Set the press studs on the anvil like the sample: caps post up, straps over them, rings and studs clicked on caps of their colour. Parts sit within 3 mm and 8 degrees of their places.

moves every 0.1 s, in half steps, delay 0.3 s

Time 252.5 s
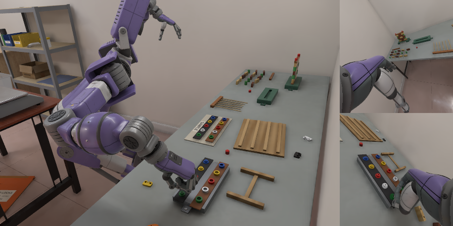C525 R496626390500600500599500488000t517539606i519550608m507544569r490540561e408588424 L492558639500600500401500487096t515512623i521394624m504394625r487393622e415553666

R498534499t501504499i501497499
R498542499t501508498i501494498m500500499
R498546499t501510497i501493497m500501498r499501498
Rm500500497
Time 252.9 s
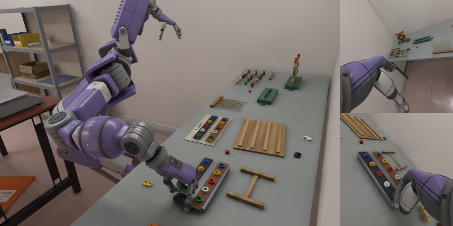C525 R496630390501600500599499488000t517539605i520550606m507543568r490541560e407590425 L492558640500600500401500487096t515512623i521394624m504394625r487393622e415553666

R496534499m500500497r500501497
R497516500m500500497
R497498500e500500500
R497484500
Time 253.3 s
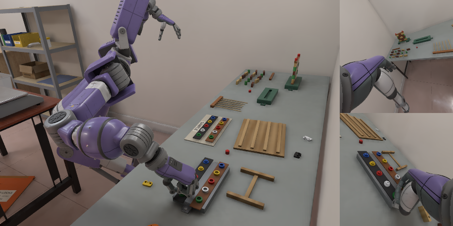C525 R496630389502600500599498487000t517539603i521549604m507544566r490542559e407589425 L491558640500600500401500487096t515512623i521394624m504394625r487393622e415553666

R500478500m500501499r500501499
Ri500492496
R500494500t502509495
hold
